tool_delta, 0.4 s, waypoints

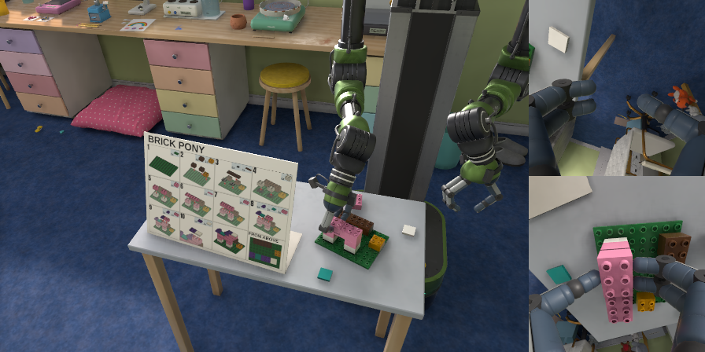R 145 784 713, -1 100 1, 59 0 81, 31, tips 0 -24 129, 12 24 129, -12 23 129. L 480 756 724, -17 95 -25, 99 17 -3, 43, tips 0 31 129, 12 -29 131, -12 -29 131. Base. Camera 848, -3 65 76, 100 5 0

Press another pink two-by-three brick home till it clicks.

R500500477500499501493t500506498i500497500m500497500 L515480499523484448501t500500500i500500500m500500500 B500500500
